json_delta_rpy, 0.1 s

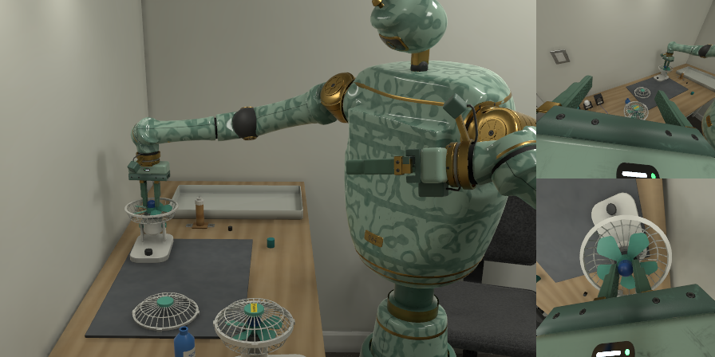R 421 -654 951, 0 0 -100, 79 -61 0, 25. L 434 287 1306, 46 -87 -17, -88 -41 -24, 110. Camera 1042 944 1579, -51 -80 -31, -84 54 0

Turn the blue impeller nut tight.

{"right": {"rotation": {"roll": 0.0, "pitch": 0.0, "yaw": -0.1}, "grip": 0.13}}
